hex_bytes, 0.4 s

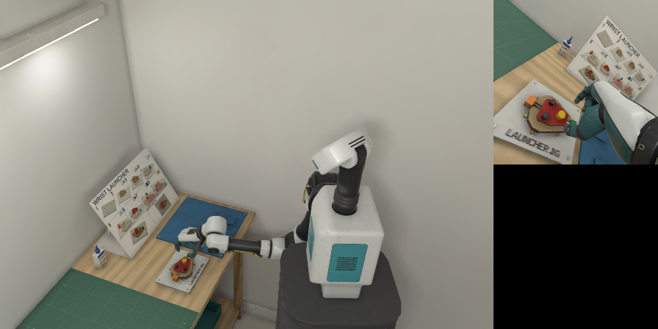R -236 1372 1263, -15 99 6, -92 -16 37, 32, tips 15 15 125, 16 79 125, 7 44 74, -10 40 66, -21 39 60. Base. Camera 1450, 0 59 80, 100 -1 0

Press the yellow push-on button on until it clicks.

6F97F96B24947F7802A9E800800800800800800800800800800800800800800800800800800
